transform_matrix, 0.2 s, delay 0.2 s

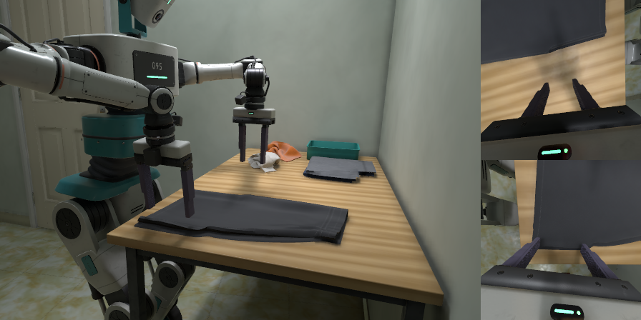R 322 -217 836, 1 14 -99, 100 -6 0, 105. L 411 138 893, 0 0 -100, -100 5 0, 60. Base. Camera 740 -836 1120, -35 91 -22, 93 36 2
right matrix: 0.064 0.998 0.008 0.322 0.989 -0.064 0.135 -0.217 0.135 -0.001 -0.991 0.836; gripper: 0.105
left matrix: -0.045 -0.999 -0.004 0.411 -0.999 0.045 0.002 0.138 -0.002 0.005 -1.000 0.893; gripper: 0.060
base: 0.000 0.000 0.000

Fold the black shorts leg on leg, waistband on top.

right matrix: 0.056 0.998 0.003 0.350 0.996 -0.056 0.075 -0.203 0.075 -0.002 -0.997 0.847; gripper: 0.083
left matrix: -0.043 -0.999 -0.001 0.427 -0.999 0.043 -0.003 0.084 0.003 0.001 -1.000 0.883
